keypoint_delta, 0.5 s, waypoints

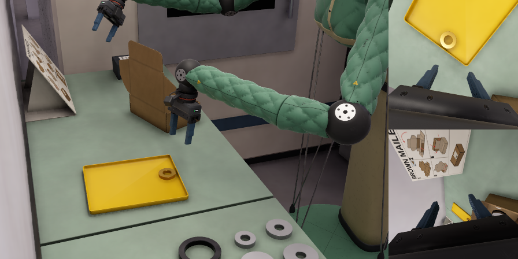R -362 594 1940, -35 68 -64, 53 71 47, 71. L -38 768 1414, -13 98 -11, -63 0 78, 70. Base. Camera 875, 0 47 88, 100 -1 0

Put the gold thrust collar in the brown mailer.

R500500499 L461534426503501505495501498 B500500500
